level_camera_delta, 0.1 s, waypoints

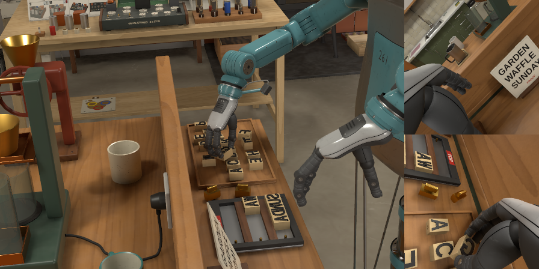R 19 785 1497, 7 100 7, -67 10 -74, 31, tips 15 24 124, 21 70 125, 4 70 125. L 186 541 867, 0 100 0, 100 0 2, 96, tips 15 12 123, 21 -106 124, 4 -106 125. Base. Camera 853, -2 44 90, 100 5 0

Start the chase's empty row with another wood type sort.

R494497429507531494485t501516496i500490497m500494498 L500500500500500500500 B500500500
